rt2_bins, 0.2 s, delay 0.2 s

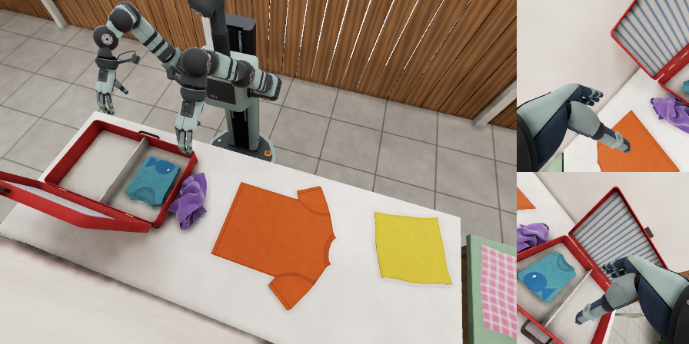R 455 -227 372, 0 0 -100, 100 0 0, 81, tips 13 -10 103, 18 89 104, 3 90 105, -11 90 102. L 569 124 461, 0 0 -100, -100 0 0, 81, tips 13 10 103, 18 -89 104, 3 -89 105, -11 -90 102. Base. Camera 949 449 1082, -46 -15 -87, -31 95 0

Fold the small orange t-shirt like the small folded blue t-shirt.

0 128 128 128 128 128 128 0 128 128 128 128 128 128 128 128 128 128 128 128 128 128 128 128 128 128 0 128 128 128 128 128 128 128 128 128 128 128 128 127 179 127
